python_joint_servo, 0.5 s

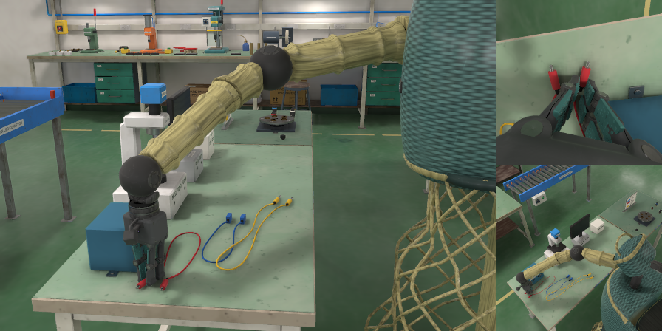R joints 83 -23 63 47 -78 -70 -4, 723 404 19, -1 -3 -100, 95 -30 0, 11. Torso joints 754. Base. Camera 264 1352 598, 23 -92 -31, -97 -24 -1
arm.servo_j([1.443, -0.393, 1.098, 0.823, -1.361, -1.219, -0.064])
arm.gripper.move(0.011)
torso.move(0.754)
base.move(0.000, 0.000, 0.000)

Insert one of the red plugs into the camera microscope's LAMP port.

arm.servo_j([1.456, -0.388, 1.100, 0.840, -1.355, -1.221, -0.060])
arm.gripper.move(0.000)
base.move(0.000, 0.000, 0.001)
